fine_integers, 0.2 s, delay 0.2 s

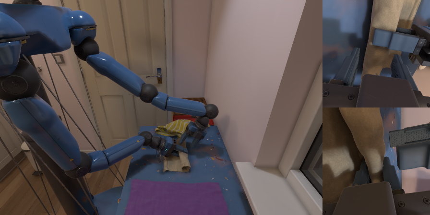R 544 62 848, 86 7 -50, 50 5 86, 26. L 563 98 884, -49 -4 -87, -87 -7 50, 60. Base. Camera 494 -612 1504, -7 87 -48, 100 6 -5
54423,6211,84815,15251,16645,9543,2575,56306,9794,88425,19993,-18426,-4884,5951,0,0,0

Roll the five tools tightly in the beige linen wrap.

54475,6213,84682,15256,16653,9527,2383,54974,9617,86736,19982,-18414,-4901,5951,0,-1,0
